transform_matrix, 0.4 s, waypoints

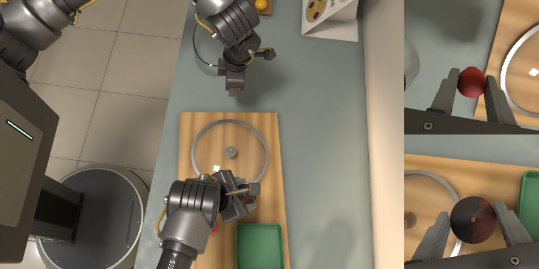R 620 22 97, 52 24 -82, 42 -91 0, 57. L 573 324 110, 0 0 -100, 2 -100 0, 32. Base. Camera 530 -146 909, -4 37 -93, 100 7 -1
right matrix: 0.741 0.421 0.523 0.620 0.346 -0.907 0.240 0.022 0.575 0.003 -0.818 0.097; gripper: 0.057
left matrix: 1.000 0.021 -0.003 0.573 0.021 -1.000 -0.003 0.324 -0.003 0.003 -1.000 0.110; gripper: 0.032
base: 0.000 0.000 0.000

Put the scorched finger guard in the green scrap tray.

right matrix: 0.786 0.277 0.553 0.650 0.227 -0.961 0.159 -0.079 0.575 0.000 -0.818 0.079; gripper: 0.040
left matrix: 1.000 0.021 -0.003 0.573 0.021 -1.000 -0.002 0.324 -0.003 0.002 -1.000 0.110; gripper: 0.018
